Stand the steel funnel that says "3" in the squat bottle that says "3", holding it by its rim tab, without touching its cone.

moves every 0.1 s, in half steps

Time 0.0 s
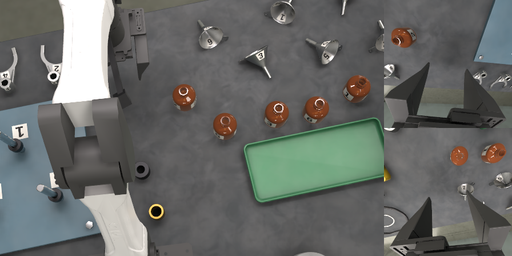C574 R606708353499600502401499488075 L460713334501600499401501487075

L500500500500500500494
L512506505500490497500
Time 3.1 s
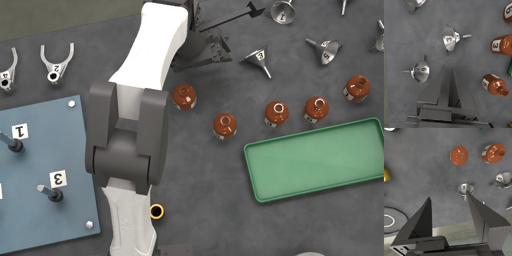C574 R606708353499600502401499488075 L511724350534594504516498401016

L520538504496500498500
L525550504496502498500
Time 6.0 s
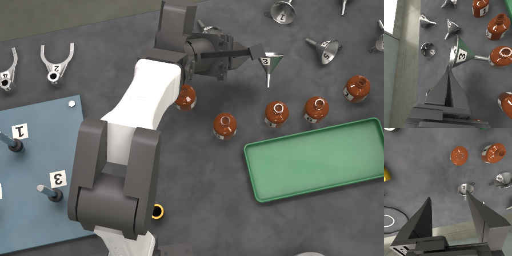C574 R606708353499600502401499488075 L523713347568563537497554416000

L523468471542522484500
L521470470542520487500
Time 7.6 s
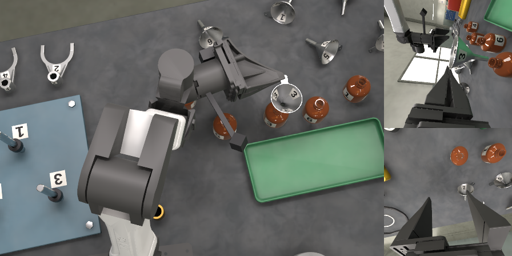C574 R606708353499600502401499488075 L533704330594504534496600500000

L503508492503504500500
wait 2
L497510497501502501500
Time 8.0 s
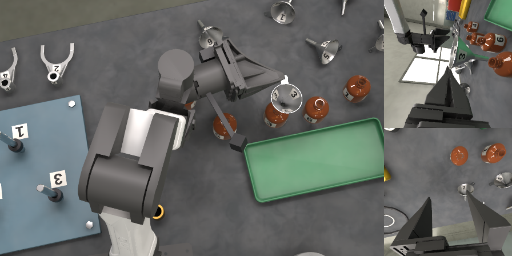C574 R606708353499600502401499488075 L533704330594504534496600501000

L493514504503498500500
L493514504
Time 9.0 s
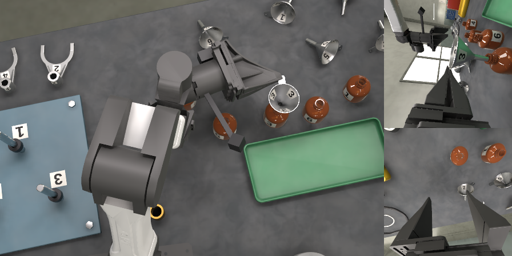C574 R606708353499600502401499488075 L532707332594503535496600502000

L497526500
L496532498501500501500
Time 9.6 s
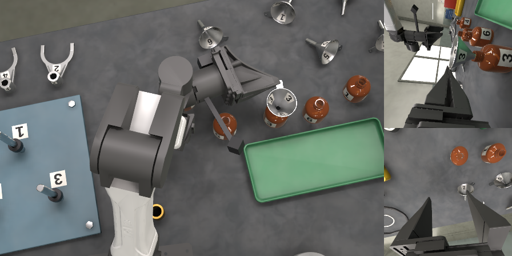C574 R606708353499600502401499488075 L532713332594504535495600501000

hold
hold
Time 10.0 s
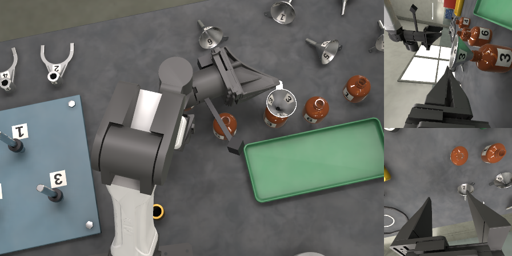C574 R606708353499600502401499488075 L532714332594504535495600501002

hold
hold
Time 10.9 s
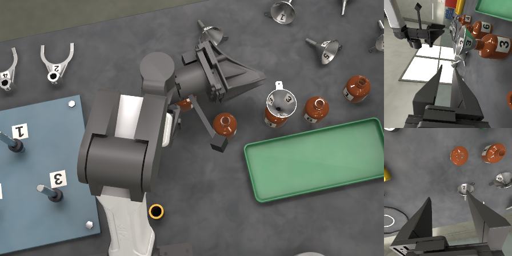C574 R606708353499600502401499488075 L523710332594504535495600502029

L443432503506502500529
L446436503
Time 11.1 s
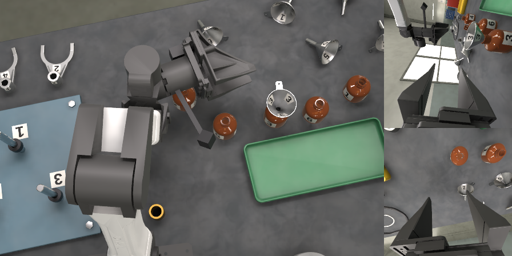C574 R606708353499600502401499488075 L518704333594504535495600502057

L450444502504502499518
L455448500
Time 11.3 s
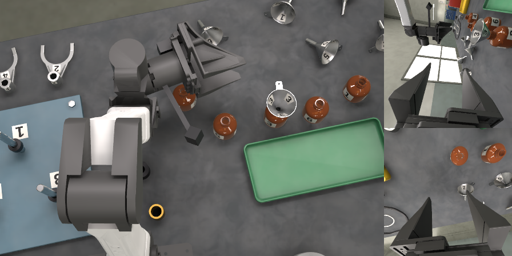C574 R606708353499600502401499488075 L513699333594504535495600502075

L467458500
L483470499
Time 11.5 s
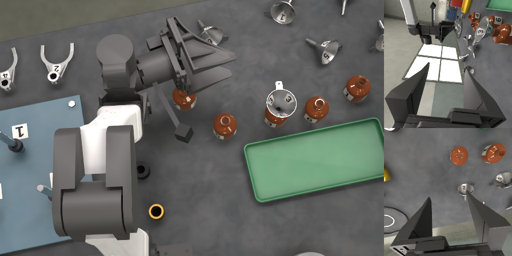C574 R606708353499600502401499488075 L510697333594504535495600502075

hold
hold
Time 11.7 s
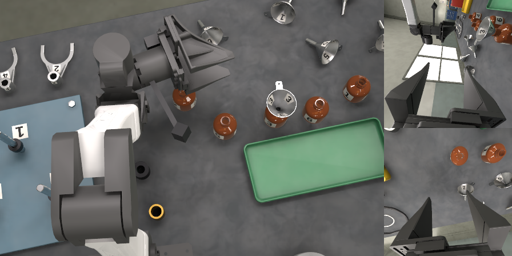C574 R606708353499600502401499488075 L509695333594504534495600502075

hold
hold
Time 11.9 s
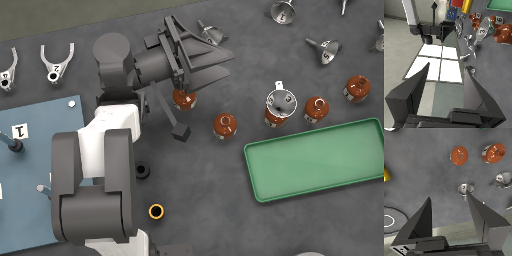C574 R606708353499600502401499488075 L509695333594504535495600502075

hold
hold
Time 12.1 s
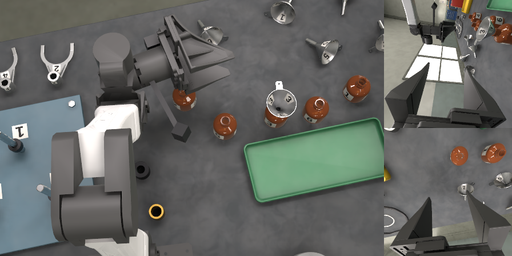C574 R606708353499600502401499488075 L509695333594504535495600502075

hold
hold
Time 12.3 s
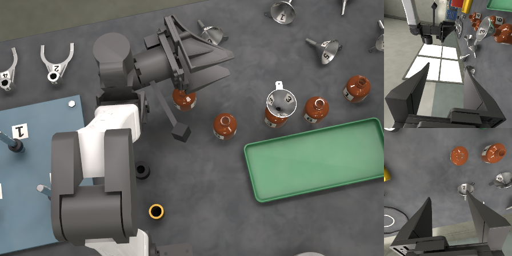C574 R606708353499600502401499488075 L509695333594504535495600502075

done
